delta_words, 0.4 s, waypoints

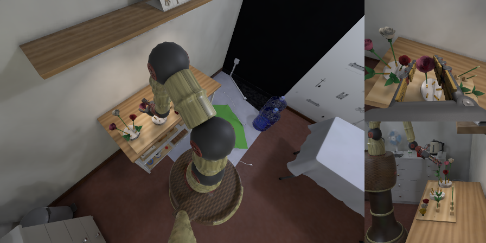R -281 789 582, -61 57 54, 51 -23 83, 49. Base. Camera 1092, 0 87 50, 100 0 0

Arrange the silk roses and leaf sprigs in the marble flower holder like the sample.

R right 5 down 10 tipaway 0 close 6 B500500500
